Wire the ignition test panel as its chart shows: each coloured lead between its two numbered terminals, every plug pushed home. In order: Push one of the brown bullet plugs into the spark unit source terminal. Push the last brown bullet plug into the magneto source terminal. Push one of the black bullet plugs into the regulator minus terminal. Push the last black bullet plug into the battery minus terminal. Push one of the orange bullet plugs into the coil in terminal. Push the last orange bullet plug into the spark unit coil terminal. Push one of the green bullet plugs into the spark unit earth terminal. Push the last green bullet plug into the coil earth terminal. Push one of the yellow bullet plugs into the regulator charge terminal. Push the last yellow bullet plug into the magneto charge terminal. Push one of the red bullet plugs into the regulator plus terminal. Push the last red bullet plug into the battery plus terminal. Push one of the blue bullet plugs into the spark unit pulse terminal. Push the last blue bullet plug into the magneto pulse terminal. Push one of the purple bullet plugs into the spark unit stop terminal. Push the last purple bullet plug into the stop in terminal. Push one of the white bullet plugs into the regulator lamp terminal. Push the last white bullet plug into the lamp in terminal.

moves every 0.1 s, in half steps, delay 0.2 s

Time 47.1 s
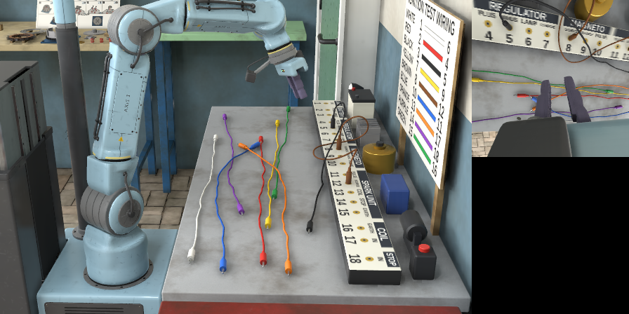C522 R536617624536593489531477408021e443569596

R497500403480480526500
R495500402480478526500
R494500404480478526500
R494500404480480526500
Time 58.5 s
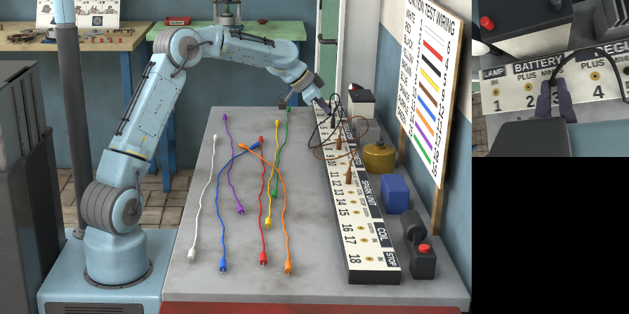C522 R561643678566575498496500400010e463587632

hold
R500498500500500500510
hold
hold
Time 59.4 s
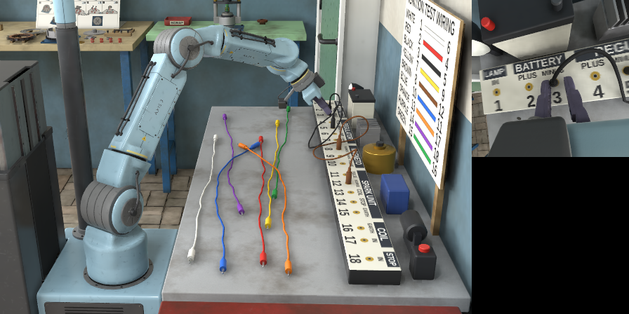C522 R561642678566575498496500400020e463588632

R469476504
R456458502
R445440501496498503500
R439428500491492509500
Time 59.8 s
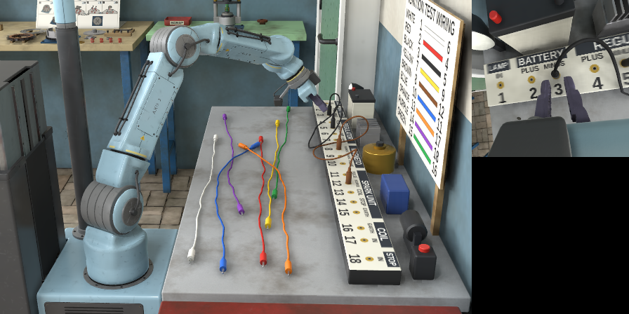C522 R557640679566575498496500400020e460586631

R439426486486486513500
R441432462484484517500
R450448435484484518500
R465472412483482520500
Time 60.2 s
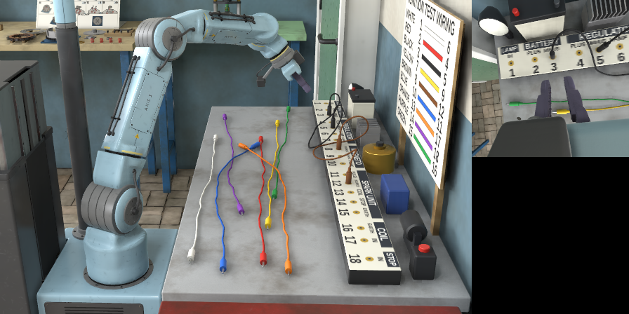C522 R545625678562579497502494400020e453580625

R477490398483482520500
R483500394483482520500
R485502395483482520500
R487504396482482518500
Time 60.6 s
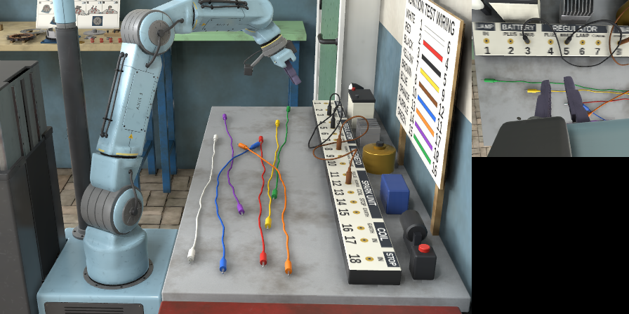C522 R536618660551586494517483403020e448573611

R487504396482482518500
R488504394483482520500
R488502394483484520500
R486502393482484518500
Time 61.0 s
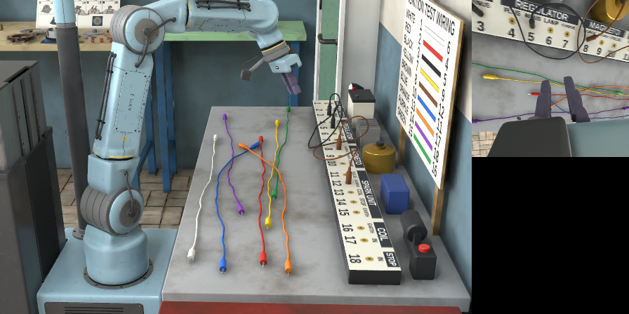C522 R533618637540591489533474409020e444569599

R486504393482482518500
R486504393484482518500
R488502394483482520500
R488502394481482519500
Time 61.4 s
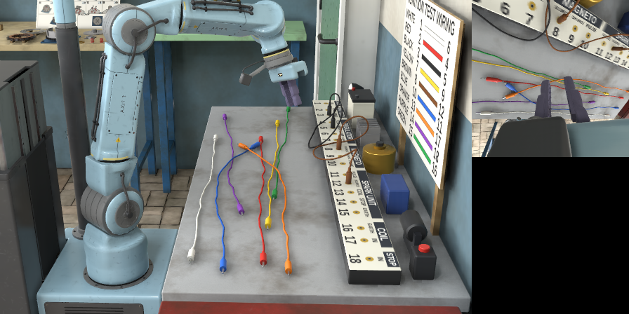C522 R531619613528594481549469419020e441568591

R488504394482482518500
R486502393482482518500
R486502393483482520500
R488502394483482520500
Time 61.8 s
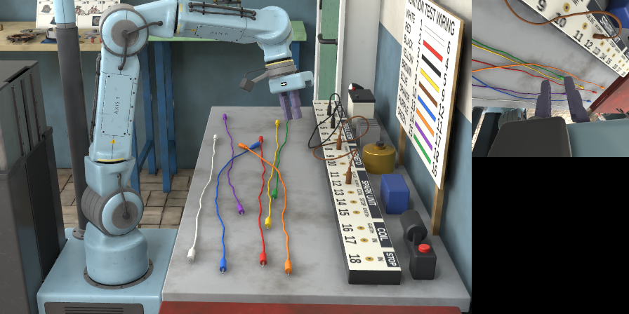C522 R528620590518594472564467431020e439567586

R489502392482482518500
R488504394482482518500
R486502393482484518500
R487502396484484518500
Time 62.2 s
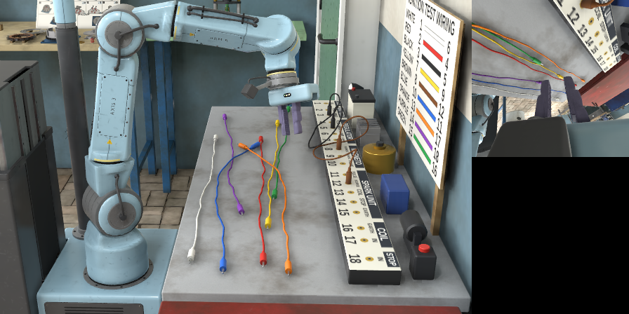C522 R525620566510592462578469445020e439567584

R488502394484482518500
R489502392482482518500e519504503
R487502396482482518500
R489502397482482518500
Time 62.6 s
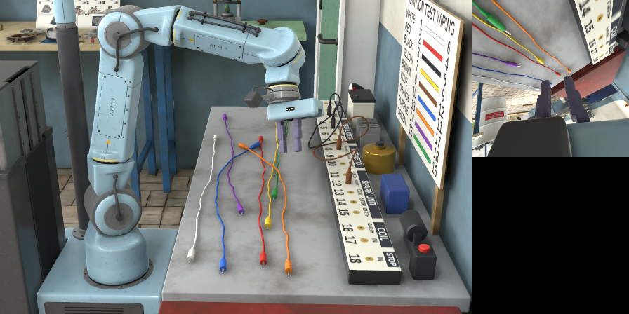C522 R523621542503587451588475460020e442567583

R486502393482482518500
R487506396484482518500
R489520401484482518500
R491542409482482518500
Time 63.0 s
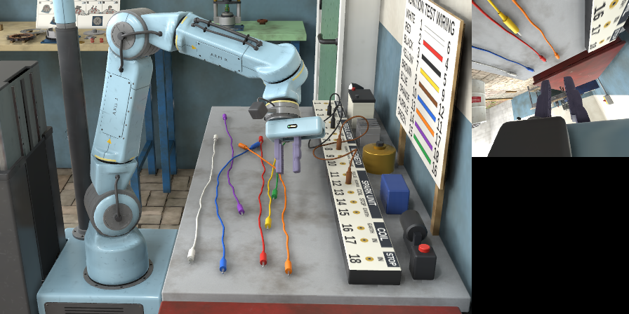C522 R520621519499580440595483475020e447568583

R494560434483482516500
R497572462485484515500
R499568484490488511500
R502552496493492505500
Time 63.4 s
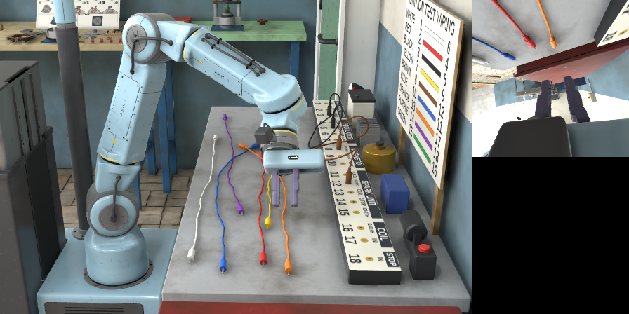C522 R518630499496572430599495490020e456571581

R501530503
R503514504
R502504501500500500500
hold
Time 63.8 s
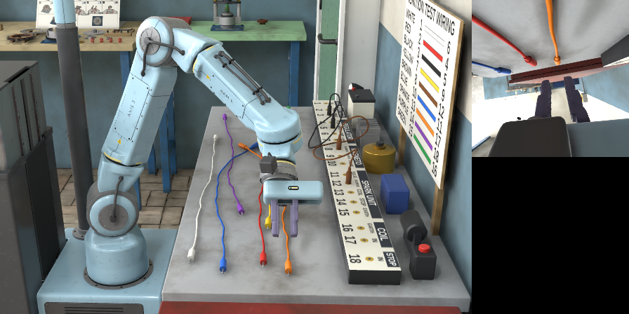C522 R518641497497567426600500496020e462573582

R500500500
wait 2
R500508487
R503518472
R506524463
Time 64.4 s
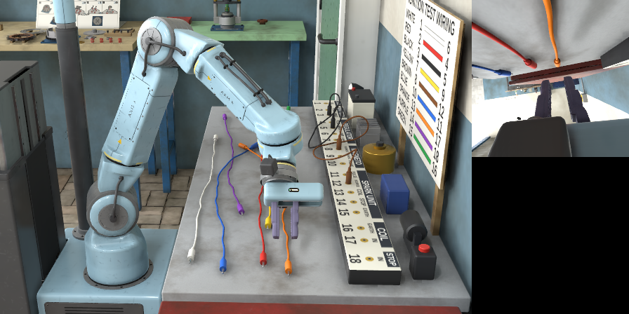C522 R518642497497567426600500496020e462573582

R504528462
R501530471
R501526485
R501518494
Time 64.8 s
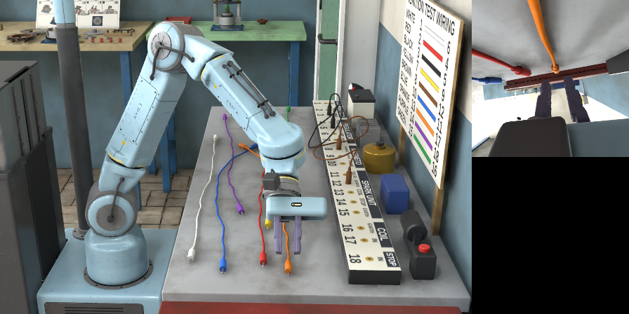C522 R519646490497567426600500496020e469576579

R501514498
R500508500
R500506500
hold
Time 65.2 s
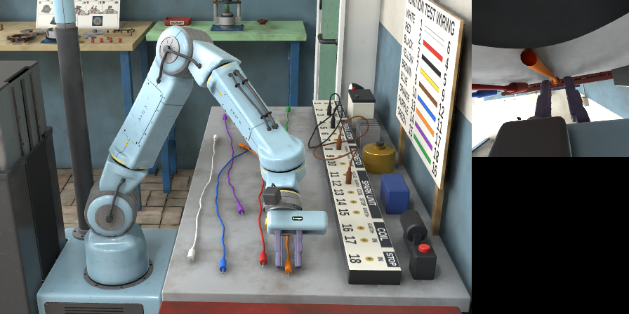C522 R519651488497567426600500496020e472577578

hold
R500506500502500501480
hold
hold
hold
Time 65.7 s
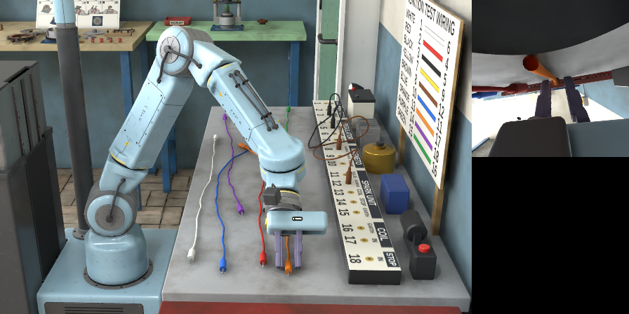C522 R519651488497567426600500496020e472577579

hold
hold
R500498500
R500482500
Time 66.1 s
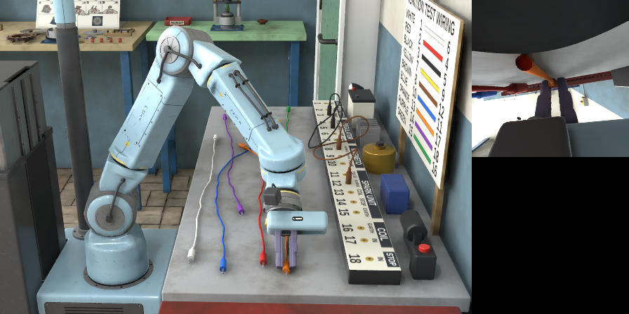C522 R519651488497567426600500496011e472577578

R500468500503504495500
R501464503508512489500
R504464505515516485500
R504466505519520481500
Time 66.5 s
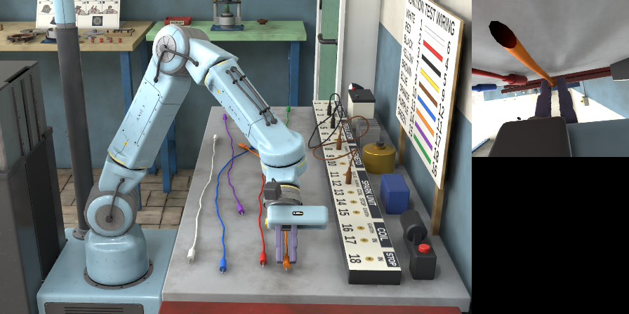C522 R519647488497568427600499495011e470576578

R503468504520522479500
R504468505520520479500
R506468505518520478500
R506466505519522476500
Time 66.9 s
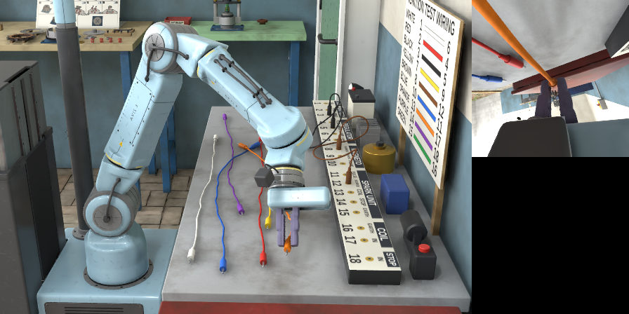C522 R520640489497577437597487480011e465574575

R505468507521522477500
R503468506520522479500
R508470506520520479500
R509470509520520479500
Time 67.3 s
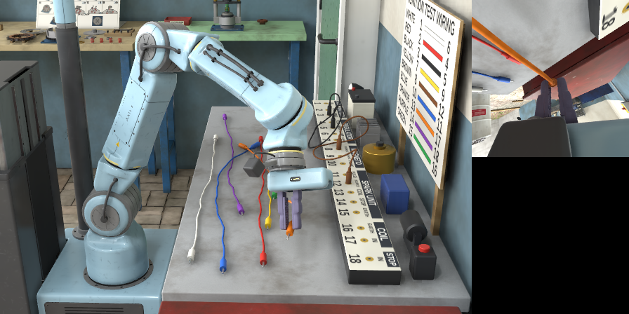C522 R521633491502586449589475462011e462573572

R509470509520522479500
R511470510518522478500
R511472513518520478500
R514474516520520479500
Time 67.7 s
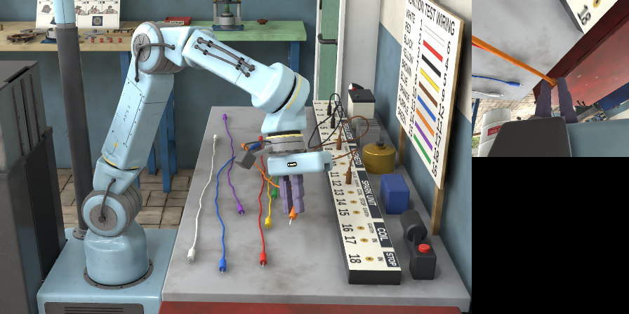C522 R523626493510592462577469444011e461573570

R516476517520522479500
R518478516520522479500
R519480519519520476500
R523484521519520476500
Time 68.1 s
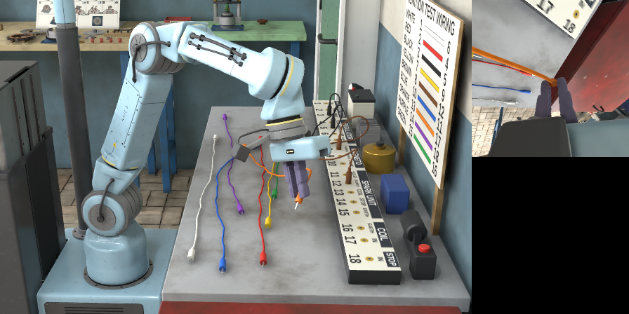C522 R526620496519595474561467428011e460573568

R526490518520522479500
R528496515520522479500
R530502511521520477500
R531506510519520476500
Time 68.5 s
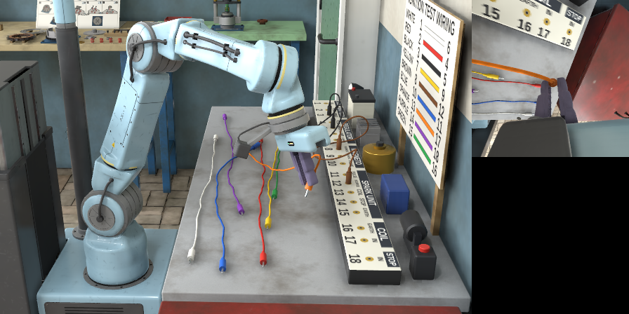C522 R531616500532593484543471415011e459573568

R532512508520522479500
R530514507520522479500
R530516502518520478500e509502500
R529518501518520478500e509502500
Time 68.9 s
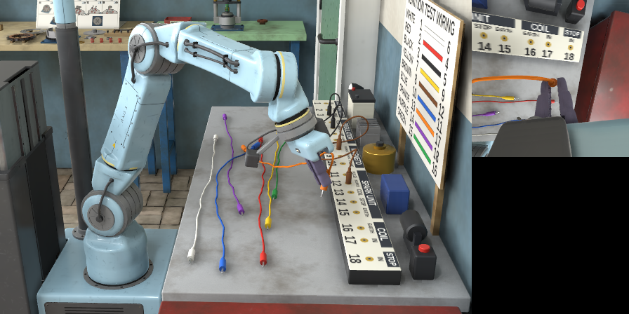C522 R538618503545589492524479405011e460573567

R527518501518522478500e505502498
R526520498521522477500e505504496
R534530500516516482500
R547544497508510489500
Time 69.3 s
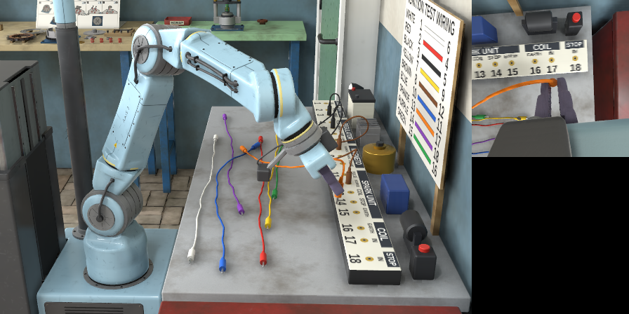C522 R544621503558581496505491401011e461574567

R548548498505506496500
R535546498
R519534499
R507522499
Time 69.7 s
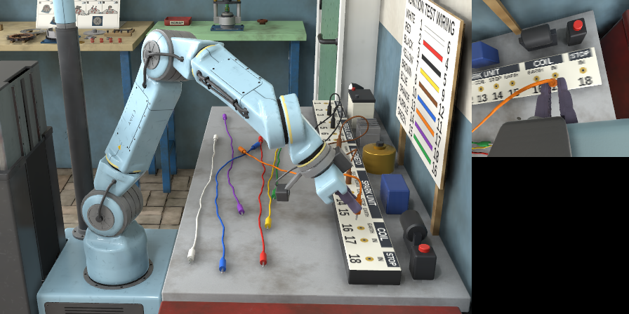C522 R553630503565576497496500400011e467577565

R503512499
hold
R500502500
hold
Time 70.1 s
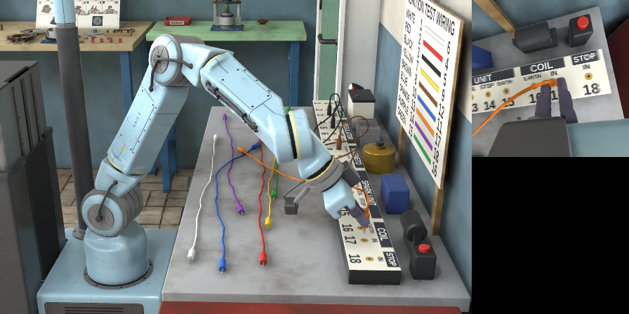C522 R556636502565576497496500400011e470578564

hold
hold
hold
R500506500
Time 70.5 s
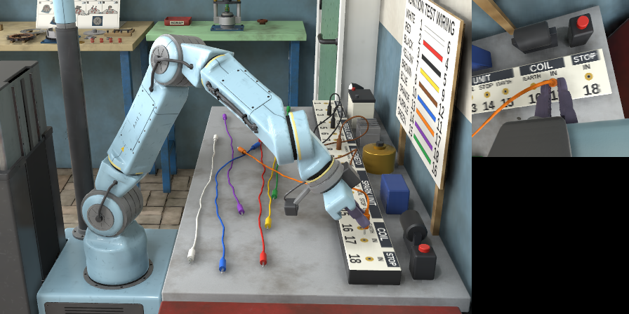C522 R556636502565576497496500400011e470578563

R501512503
R502514501
R500510500
R500510500
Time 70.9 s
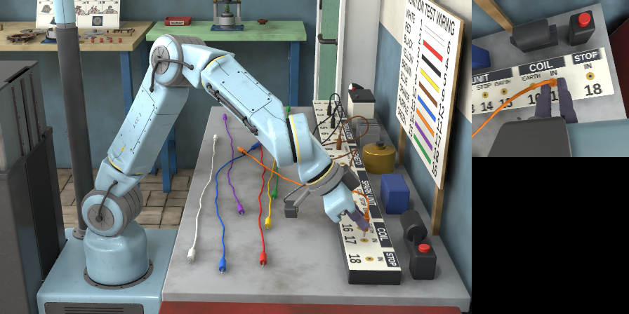C522 R556638503565576497496500400011e470578563

R500512500
R500512500
R500510500
R500510500500500500500
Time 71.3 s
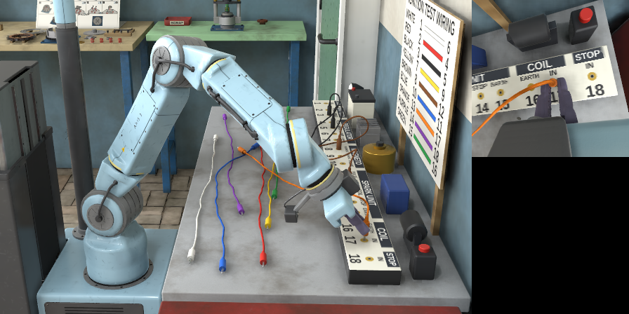C522 R556640503566575497496500400011e471579563

hold
hold
hold
hold
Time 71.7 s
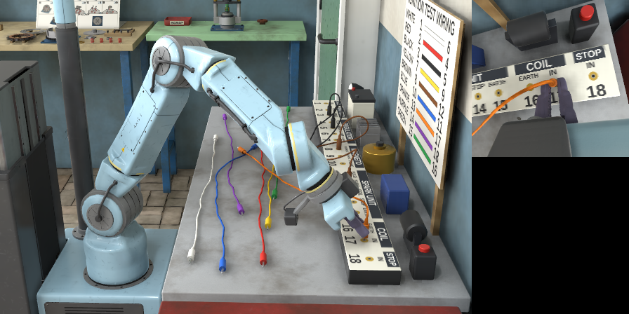C522 R556641503566575497496500400011e471579563

R500508500
R500514500
R500518500
R500524500
R500524500
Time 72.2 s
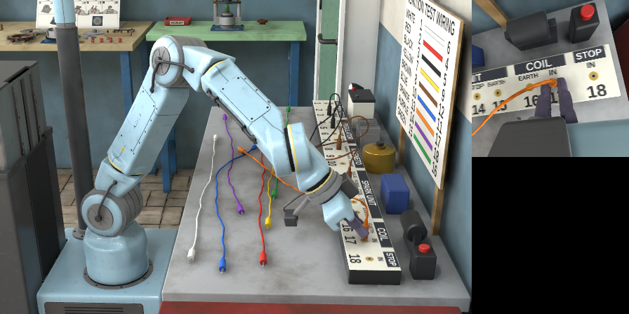C522 R556641503567575497496499400011e471579563

R500520500
hold
hold
hold
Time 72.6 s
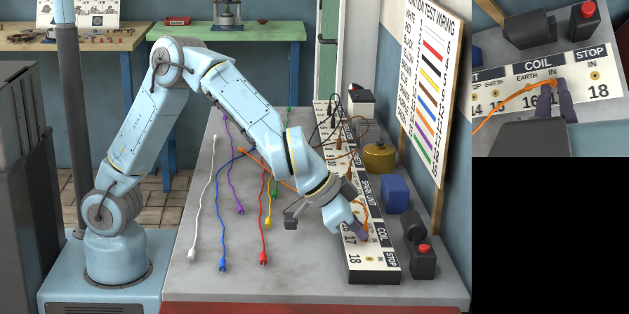C522 R556642503567574497496499400011e471579562

R500510500
R500504500
R500500500
R500498500
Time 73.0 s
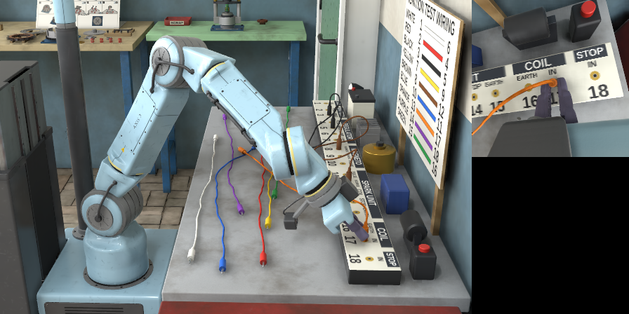C522 R556642503567574497496500400011e471579562

hold
hold
R500498500500500500510
hold
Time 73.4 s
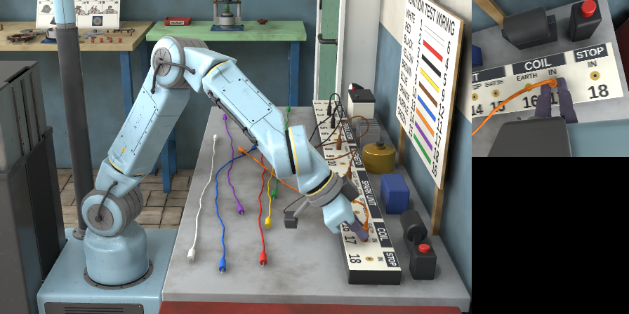C522 R556642503566575497496500400011e471579562

R500498500
hold
R499500502
R497500505
R490496506
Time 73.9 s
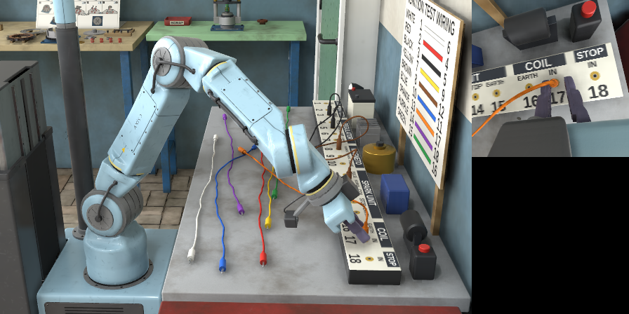C522 R556642503566575497496500400021e471579563

R482490504
R469476504
R455458504
R444440502503502506500
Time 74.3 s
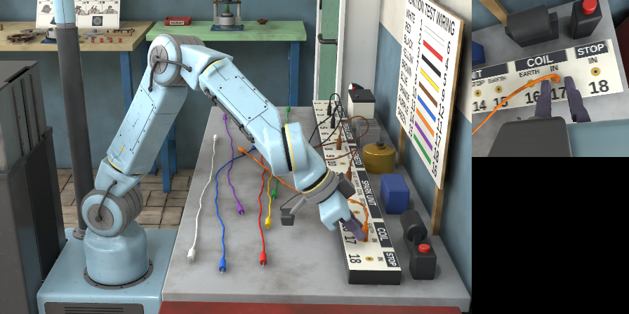C522 R554641504566575497496500400021e469578563

R440428502509508514500
R441428517514512521500
R443438535517516527500
R450456557518516530500
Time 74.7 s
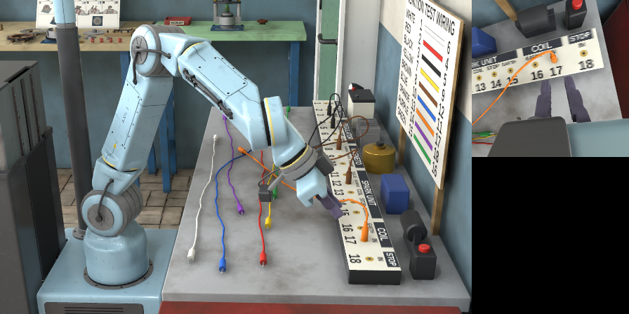C522 R543629504562578498493503400021e459573567

R458476575517516527500
R470494588517516527500
R477506592518516530500
R481512592518518530500
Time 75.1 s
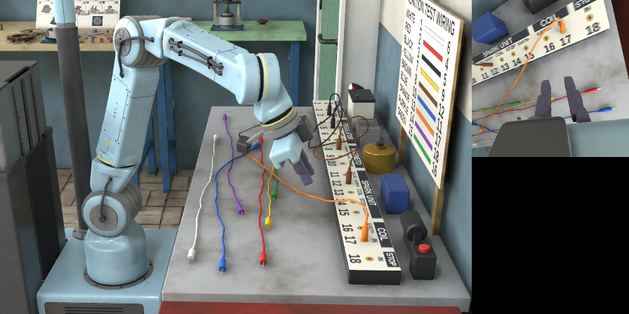C522 R531619516545589502479513403021e450570572

R482514594518518530500
R483512597519516528500
R481514596521516529500
R480514594519516528500
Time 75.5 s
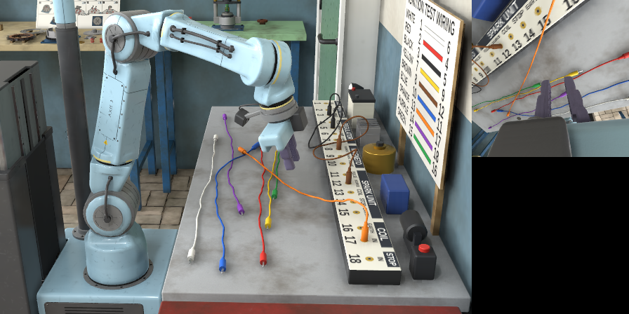C522 R526620536526596509463519409021e445568577

R482514594518516530500
R481512596518516530500
R482514594519516528500
R481514596519516528500
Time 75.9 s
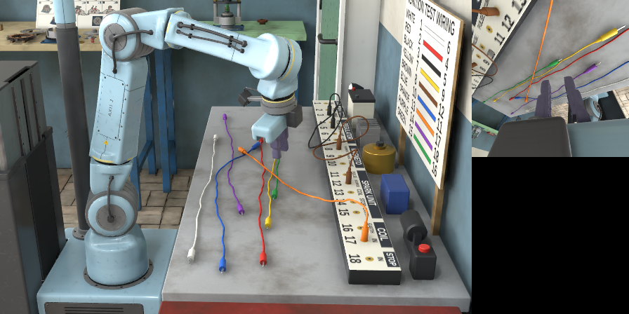C522 R522623556507598521448522417021e444568579

R481514596519516528500
R481514596519518528500
R480514594519518528500
R481514596521516529500
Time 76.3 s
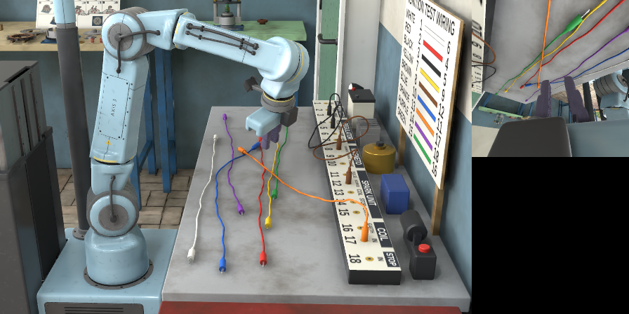C522 R517626577490594534434519428021e444568581

R481514596520516531500e514502521
R480516594518516530500
R479520595519516528500
R481528583518516525500
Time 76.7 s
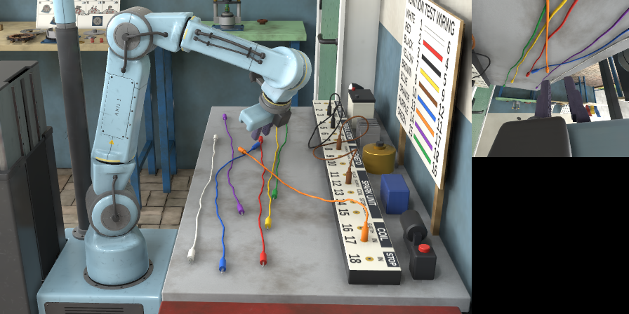C522 R513629597476584549421513440021e446568584

R486540569516516525500
R491544547512512520500
R496540520508506511500
R500528504
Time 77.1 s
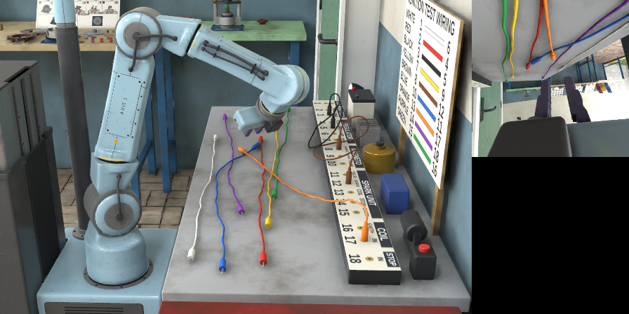C522 R508635615467571562413503451021e449569588

R500514500
R500504500
hold
hold
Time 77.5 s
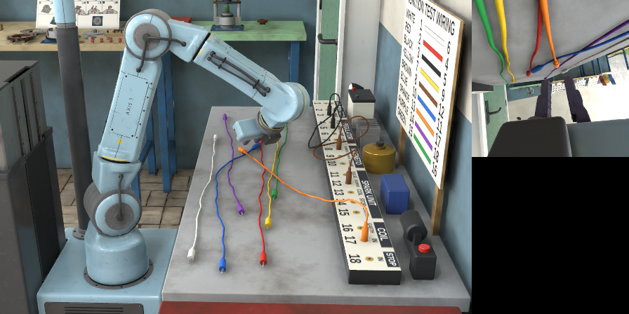C522 R508641618466567565412500453021e453570589

hold
R492508511500502500500
R482516525500506500500
R478524534500506500500
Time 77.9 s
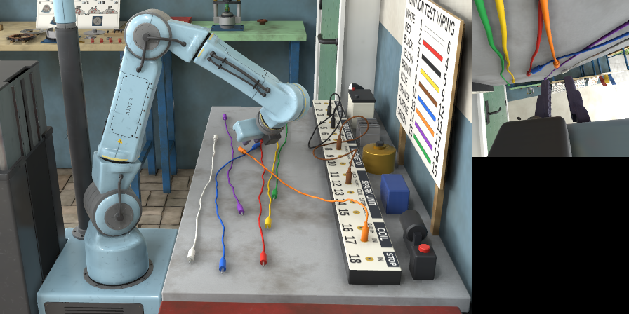C522 R508642618466567565412500453021e453570589

R478528534500506500500
R485530524
R491526513500502500500
R497520505
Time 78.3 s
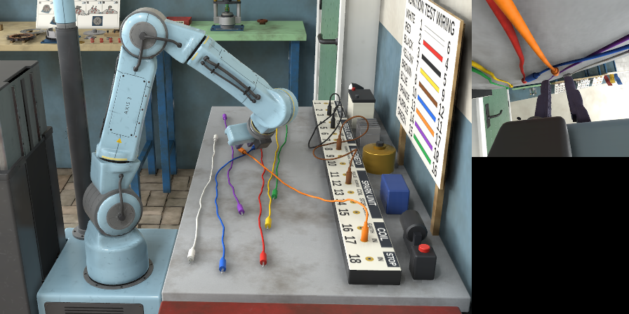C522 R503647625469567567410500457021e450569590

R499512502
R500508500
R500508500
hold
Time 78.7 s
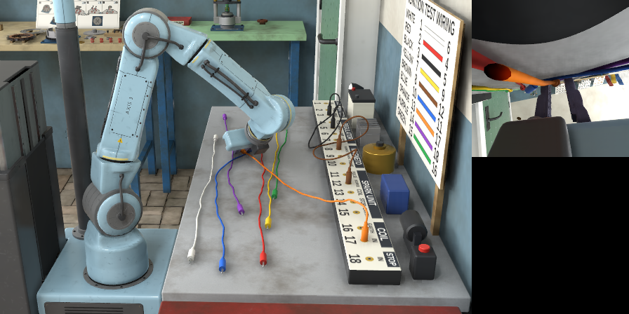C522 R503650626469567567409501458021e451570591

hold
hold
hold
hold
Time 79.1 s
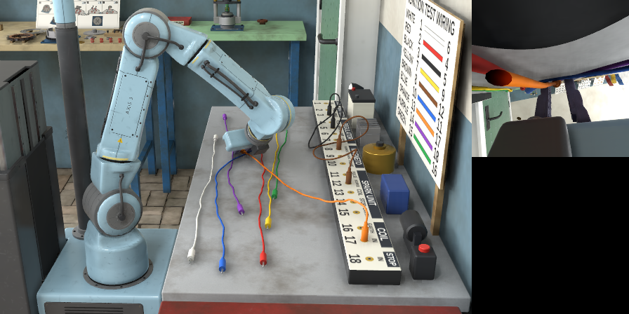C522 R503651626469567568409501458021e451570591

hold
R500506500499500502479
hold
hold
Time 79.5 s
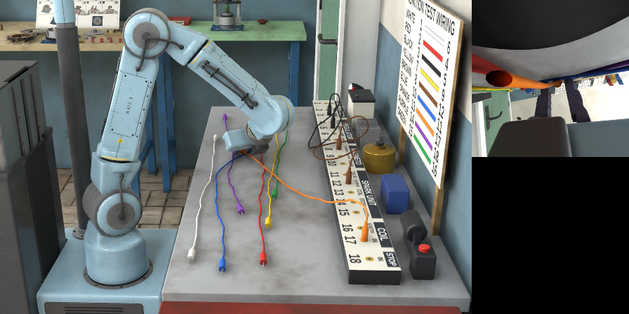C522 R503651626469567568409501458021e451570591

hold
hold
hold
R500504500
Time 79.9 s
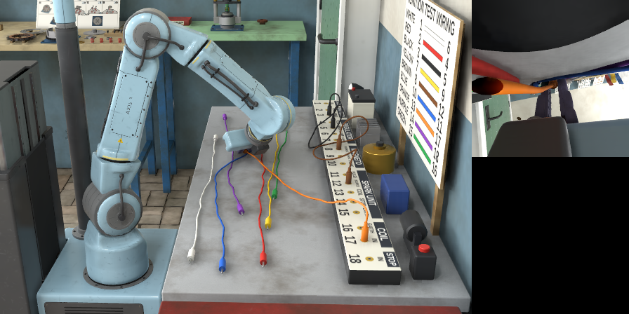C522 R503651626469567568409501458011e452570591

R500490500
R502472496496500498500
R506452489492494489500
R508440481487488482500
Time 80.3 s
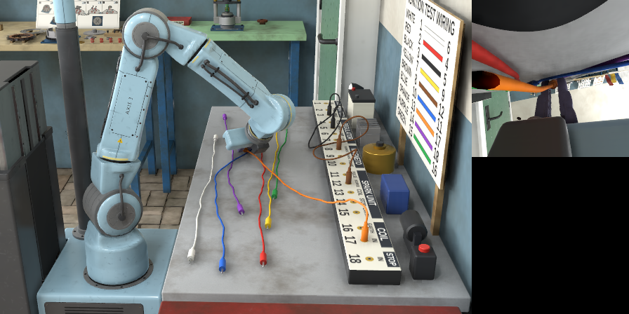C522 R503649626469567567409500458011e451570591

R511436474484486478500
R516438465484484475500
R521448452483482473500
R523458444483482473500
